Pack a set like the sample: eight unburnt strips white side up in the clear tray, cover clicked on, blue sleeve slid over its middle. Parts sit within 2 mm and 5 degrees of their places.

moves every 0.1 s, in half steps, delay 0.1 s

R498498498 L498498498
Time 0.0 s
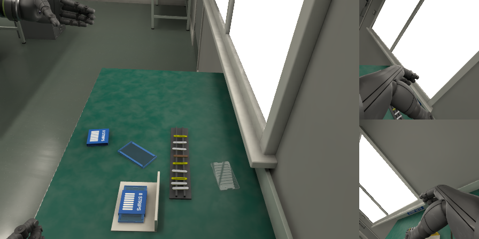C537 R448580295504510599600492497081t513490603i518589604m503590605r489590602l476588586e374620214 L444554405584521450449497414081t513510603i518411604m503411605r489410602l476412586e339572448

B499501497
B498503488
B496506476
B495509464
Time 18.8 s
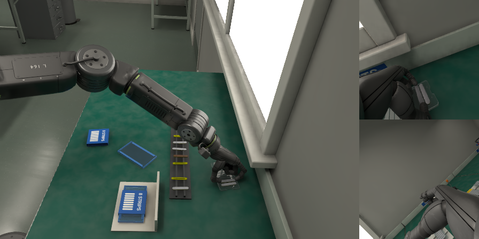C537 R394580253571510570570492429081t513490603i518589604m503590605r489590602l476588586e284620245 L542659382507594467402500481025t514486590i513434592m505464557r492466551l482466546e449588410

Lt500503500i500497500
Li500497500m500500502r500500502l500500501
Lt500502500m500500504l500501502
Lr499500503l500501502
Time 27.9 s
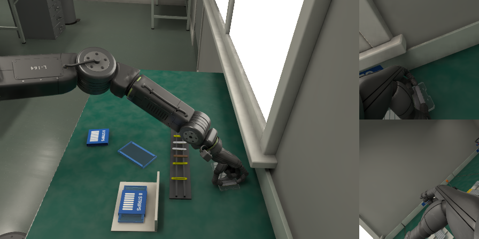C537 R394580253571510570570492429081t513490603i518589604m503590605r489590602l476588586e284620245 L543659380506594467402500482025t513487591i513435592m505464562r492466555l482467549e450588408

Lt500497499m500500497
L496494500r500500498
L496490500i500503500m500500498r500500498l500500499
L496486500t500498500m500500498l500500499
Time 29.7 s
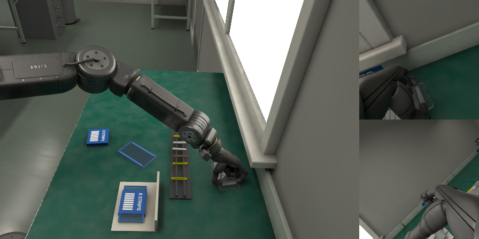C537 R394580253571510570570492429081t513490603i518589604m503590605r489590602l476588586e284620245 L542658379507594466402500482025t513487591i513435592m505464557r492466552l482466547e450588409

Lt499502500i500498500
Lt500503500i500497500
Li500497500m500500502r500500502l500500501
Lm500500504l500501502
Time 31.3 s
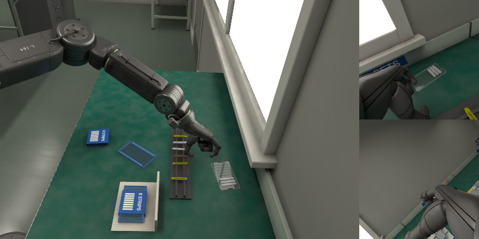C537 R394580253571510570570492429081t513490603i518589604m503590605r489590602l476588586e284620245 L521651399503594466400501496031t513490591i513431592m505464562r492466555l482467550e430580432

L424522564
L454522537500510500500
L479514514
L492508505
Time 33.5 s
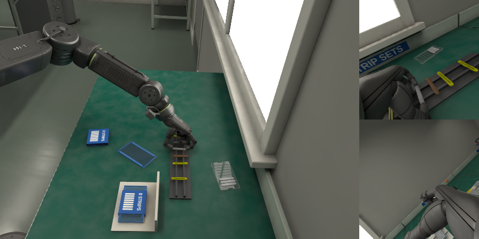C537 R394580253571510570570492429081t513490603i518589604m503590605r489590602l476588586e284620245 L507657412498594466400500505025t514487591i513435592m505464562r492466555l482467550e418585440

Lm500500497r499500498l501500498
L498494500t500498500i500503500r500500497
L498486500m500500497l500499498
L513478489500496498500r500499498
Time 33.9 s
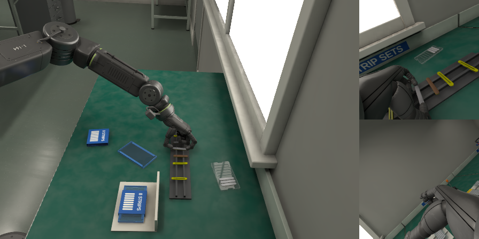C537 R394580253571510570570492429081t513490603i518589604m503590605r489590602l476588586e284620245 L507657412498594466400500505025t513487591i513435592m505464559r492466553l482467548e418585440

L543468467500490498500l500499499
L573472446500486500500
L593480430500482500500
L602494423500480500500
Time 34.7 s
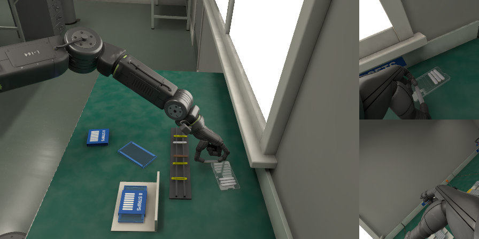C537 R394580253571510570570492429081t513490603i518589604m503590605r489590602l476588586e284620245 L532653393503594466401499488025t513487591i513435592m505464558r492465551l482466547e439582425

L549522465
L523514486
L506506497
hold
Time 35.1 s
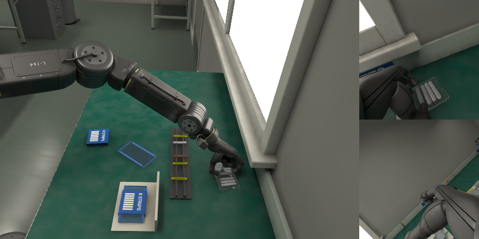C537 R394580253571510570570492429081t513490603i518589604m503590605r489590602l476588586e284620245 L541657387506594466401500483025t513487591i513435592m505464558r492465551l482466547e447586413

L498500500
hold
hold
hold
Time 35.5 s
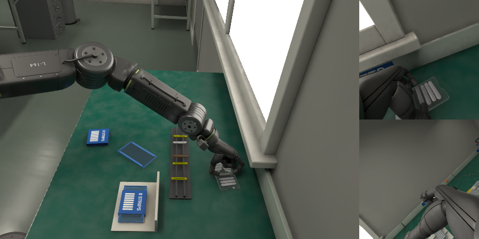C537 R394580253571510570570492429081t513490603i518589604m503590605r489590602l476588586e284620245 L541658387506594466402500483025t513487591i513435592m505464558r492465551l482466547e448587413

L496498498500496500500
L498498496500494500500
L498502496
L498504498
hold
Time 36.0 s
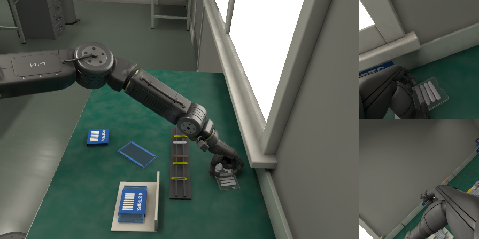C537 R394580253571510570570492429081t513490603i518589604m503590605r489590602l476588586e284620245 L541658387507594466402500480025t513487591i513435592m505464558r492465551l482466547e448587412

Li500502499
Lt500499500i500501500
Lt500501500i500499500
Lt499502500i500498500
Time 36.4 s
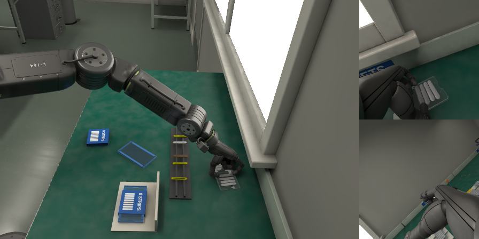C537 R394580253571510570570492429081t513490603i518589604m503590605r489590602l476588586e284620245 L541658387507594466402500480025t513487591i513435592m505464558r492465551l482466547e448587412

Lt500503500i500497500
Li500497500m500500502r500500502l500500501
Lm500500503
Lm500500503l500500501
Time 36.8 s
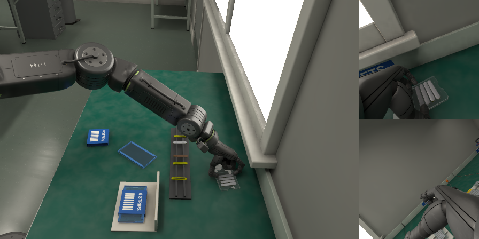C537 R394580253571510570570492429081t513490603i518589604m503590605r489590602l476588586e284620245 L541659387507594466402500480029t513490591i513432592m505464558r492465552l482466547e448587412

L496496500m500500502r500500502l500500501
L494486503l500500501
L489474509m500500501l500500501
L463462534500504500500r500501501
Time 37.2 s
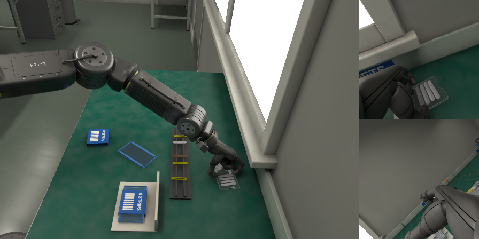C537 R394580253571510570570492429081t513490603i518589604m503590605r489590602l476588586e284620245 L541658387507594466402500480030t513490591i513431592m505464562r492465554l482466548e448587413

L436458561500508500500
L410464584500510500500e421468595
L399472593500512500500e411472594
L396484597500512500500e407482586
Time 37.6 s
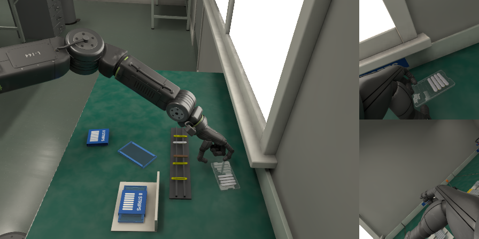C537 R394580253571510570570492429081t513490603i518589604m503590605r489590602l476588586e284620245 L531652397506594466401500484030t513490591i513431592m505464562r492466555l482466549e440582423

L396492597500514500500e402496579
L397506595500514500500
L403516589498512502500
L428520564498508502500
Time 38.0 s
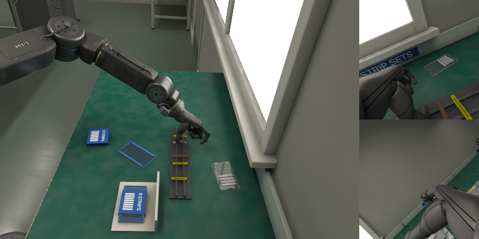C537 R394580253571510570570492429081t513490603i518589604m503590605r489590602l476588586e284620245 L515651413504594467400501491030t513490591i513431592m505464562r492466555l482466549e424580437

L458520537
L481514514
L492508505500502500500
hold
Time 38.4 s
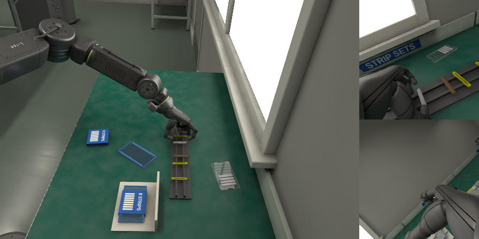C537 R394580253571510570570492429081t513490603i518589604m503590605r489590602l476588586e284620245 L508654419502594466400500493030t513490591i513431592m505464562r492466555l482466549e415584442

hold
hold
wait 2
L498502500
L498508500
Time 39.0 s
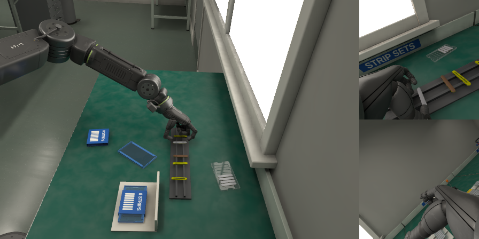C537 R394580253571510570570492429081t513490603i518589604m503590605r489590602l476588586e284620245 L507654419502594466400500494030t513490591i513431592m505464562r492466555l482466549e415584442

L498512500
L498512498
hold
hold
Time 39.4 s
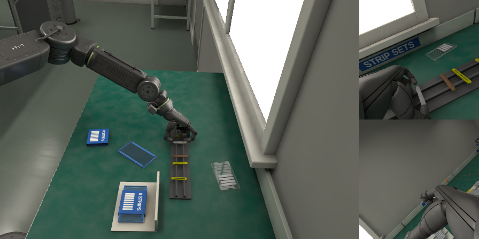C537 R394580253571510570570492429081t513490603i518589604m503590605r489590602l476588586e284620245 L507657419502594466400500494030t513490591i513431592m505464562r492466555l482466549e415585442

L496500500
Lt500497500i500503500l501501501
Lt500495500i500505500
Lt500495500i500505500
Lt500499499i500502499
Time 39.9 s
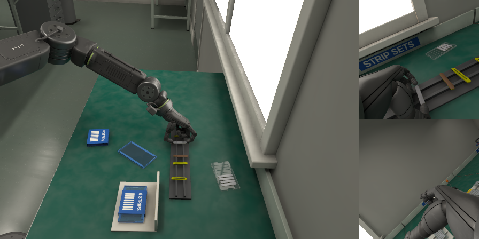C537 R394580253571510570570492429081t513490603i518589604m503590605r489590602l476588586e284620245 L507657419502594466400500494026t513488591i513434592m505464562r492466555l482467550e416585442

L498496500t500498499i500502499m500500498r500500498l500500499
L498490500l500500498
L504480496t500497500m500500497r500500497
L527472473500496500500l500500498
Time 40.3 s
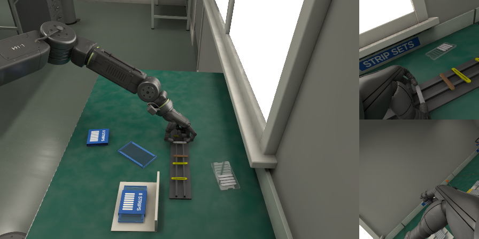C537 R394580253571510570570492429081t513490603i518589604m503590605r489590602l476588586e284620245 L507657419502594466400500494025t513487590i513435591m505464561r492466554l482467549e416585442

L559468448500494500500m500500498
L585476425500490500500r500499499l500499499
L595486414500490500500
L599498407500490500500
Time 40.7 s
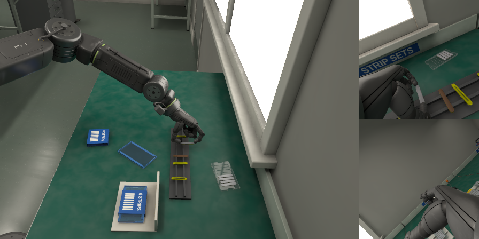C537 R394579253571510570570492429081t513490603i518589604m503590605r489590602l476588586e284620245 L515652413503594466400500491025t513487591i513435591m505464558r492466552l482467547e423582438

L599504407500490498500
L597516411500488498500
L590524418500488498500
L564526441
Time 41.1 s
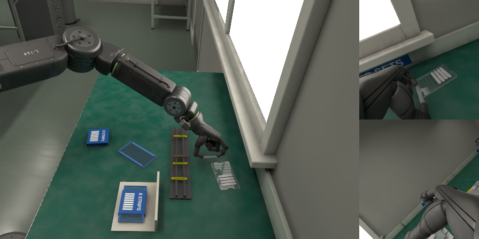C537 R394580253571510570570492429081t513490603i518589604m503590605r489590602l476588586e284620245 L532653398504594466401499486025t513487591i513435591m505464558r492466552l482466547e439583424

L537520468502496498500
L513512491
hold
hold
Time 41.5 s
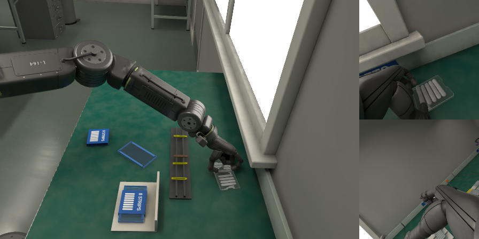C537 R394580252571510570570492429081t513490603i518589604m503590605r489590602l476588586e284620245 L540657390506594466402500482025t513487591i513435591m505464558r492466552l482466547e447586414

hold
hold
L496500498500492500500
L496502498500488500500
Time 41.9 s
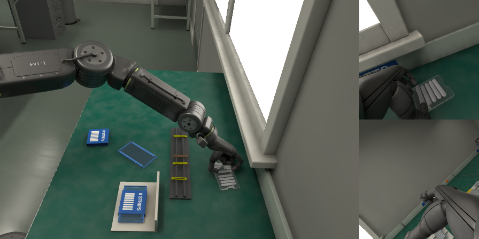C537 R394580253571510570570492429081t513490603i518589604m503590605r489590602l476588586e284620245 L541657390506594467402500482025t513487591i513435591m505464558r492466552l482466547e447586414

L498504498500488500500
L498504500
hold
Lm500500499r500500499
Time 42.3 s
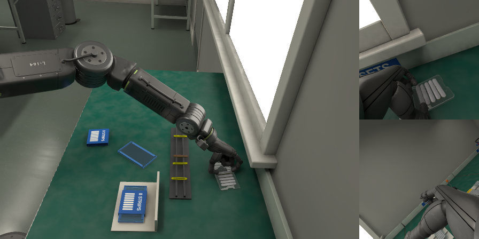C537 R394580253571510570570492429081t513490603i518589604m503590605r489590602l476588586e284620245 L541658390508594467403500477025t513487591i513435591m505464558r492466552l482466547e447587413

Lt500499500i500501500m500500499r500500499
Lt500501500i500499500m500500501r500500501
Lt499502500i500498500m500500501r500500501
Lt500503500i500497500
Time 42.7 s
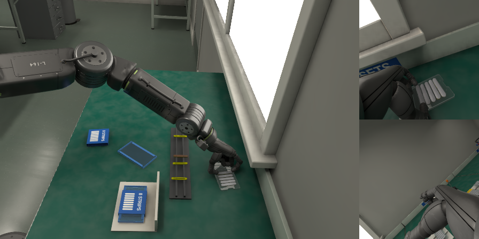C537 R394580253571510570570492429081t513490603i518589604m503590605r489590602l476588586e284620245 L541659390508594467403500476026t513487591i513434591m505464558r492466552l482466547e447587413

Li500497500m500500502r500500502l500500501
Lt500502500m500500503
Lm500500503l500500501
Lr500500502l500500501
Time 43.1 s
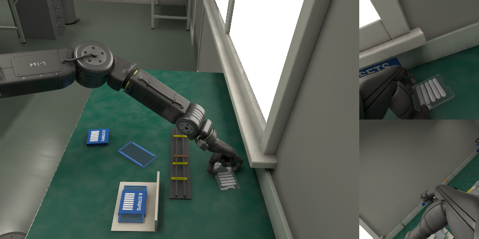C537 R394580253571510570570492429081t513490603i518589604m503590605r489590602l476588586e284620245 L541659390508594467403500476030t513490591i513431591m505464561r492466554l482466548e447587413

L496488500l500500501
L492478503502500500500m500500501l500500501
L482466518514504503500l501501502
L467462534527506505500
L457464547537508508500
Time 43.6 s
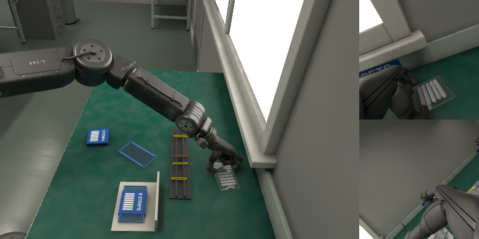C537 R394580253571510570570492429081t513490603i518589604m503590605r489590602l476588586e284620245 L540656390507595469403500477030t513490591i513431591m505464562r492466555l482466549e446586415

L451470553541510508500
L450478556543510508500
L450482556545510507500
L449486554545510507500e473490531
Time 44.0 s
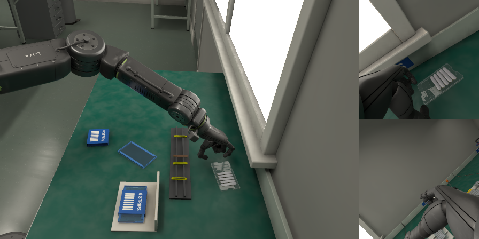C537 R394580253571510570570492429081t513490603i518589604m503590605r489590602l476588586e284620245 L532651399502599490402501482030t512490591i513431591m505464562r492466555l482467550e441583422

L449490554545510507500
L449492554543510508500
L447494554543510506500
L447496554543510506500
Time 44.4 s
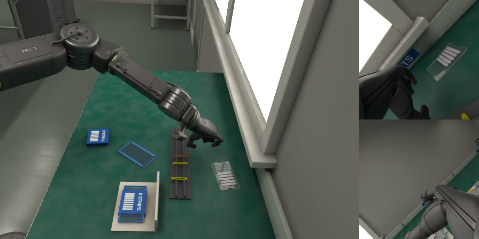C537 R394580253571510570570492429081t513490603i518589604m503590605r489590602l476588586e284620245 L524650409499599516401501488030t512490591i513431591m505464562r492466555l482467550e436580427

L447498554545510505500
L449502554545510503500
L449506554545510503500
L449514552543510504500
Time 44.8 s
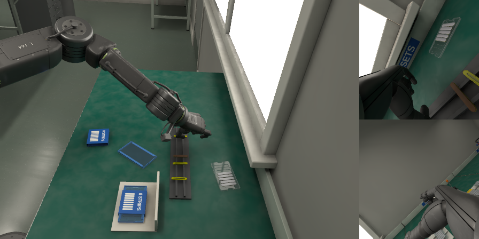C537 R394580253571510570570492429081t513490603i518589604m503590605r489590602l476588586e284620245 L516649419498591540400501494030t512490591i513431591m505464562r492466555l482467550e432577431

L455518547538508502500
L467518532526506501500
L482516518
hold
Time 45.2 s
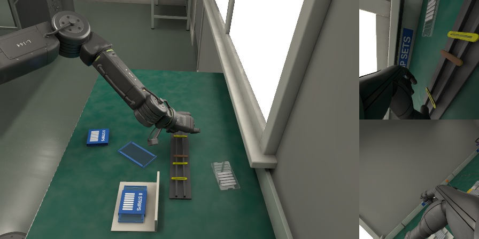C537 R394580253571510570570492429081t513490603i518589604m503590605r489590602l476588586e284620245 L509652428500580560400501499030t512490591i513431591m505464562r492466555l482467550e430575432

L496504502
hold
hold
L496504498512500501500
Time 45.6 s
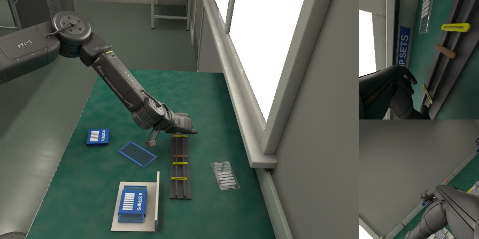C537 R394580253571510570570492429081t513490603i518589604m503590605r489590602l476588586e284620245 L508653429500579561400500500030t512490591i513431591m505464562r492466555l482467550e430575432

L496508496522500500500
L498514496532500501500
L498514496532500501500
L498516496524500499500
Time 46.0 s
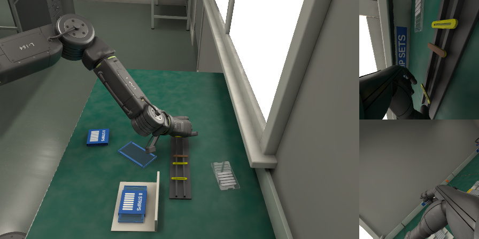C537 R394580253571510570570492429081t513490603i518589604m503590605r489590602l476588586e284620245 L508655428500571570400500500030t512490591i513431591m505464562r492466555l482467550e433576430

L496514498516500500500
hold
hold
hold
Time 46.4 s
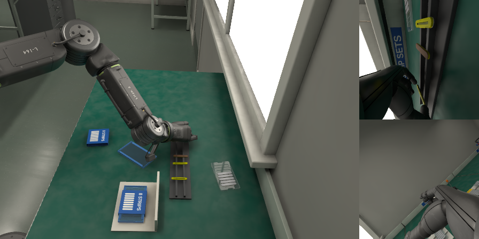C537 R394580253571510570570492429081t513490603i518589604m503590605r489590602l476588586e284620245 L508657428500564577400500500030t512490591i513431591m505464562r492466555l482467550e436578427

hold
Lt501495500i500505500
hold
Li500505500
Lt500500499i500501500
Lt500498499i500502499m500500498r500500499l500500499
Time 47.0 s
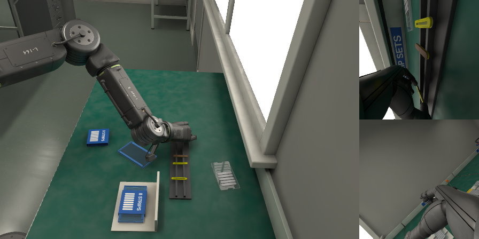C537 R394580253571510570570492429081t513490603i518589604m503590605r489590602l476588586e284620245 L508657428500564577400500500025t513487591i513435592m505464562r492466555l482467550e437578427

Lr500500497l500500498
L498496500m500500497
L498488500496500498500i500503500l500500498
L498484500488500499500m500500498r500499498e484498516
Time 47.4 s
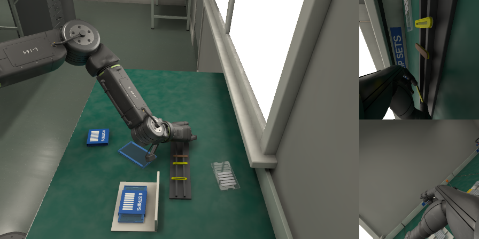C537 R394580253571510570570492429081t513490603i518589604m503590605r489590602l476588586e284620245 L508657428500564577400500500025t513487590i513435591m505464560r492466553l482467548e436578427

L498484502474500499500m500500498l500499498
L498488502464500500500
L496490504456500499500
L496490502452500499500
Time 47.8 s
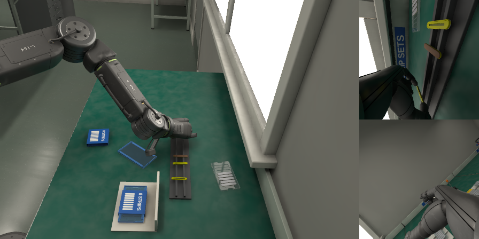C537 R394580253571510570570492429081t513490603i518589604m503590605r489590602l476588586e284620245 L508655428500572569400500500025t513487590i513435592m505464558r492465551l482466546e433577430

L496492502450500499500
L498492502450500499500
L498494504450500499500
L498494504450500499500
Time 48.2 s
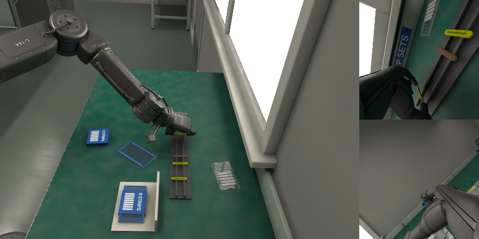C537 R394580253571510570570492429081t513490603i518589604m503590605r489590602l476588586e284620245 L508655428499589546400500500025t513487590i513435592m505464557r492465551l482466546e426575435

L496496504450500499500
L496496504450500499500
L496496504450500499500e481502512
L498496504449500497500
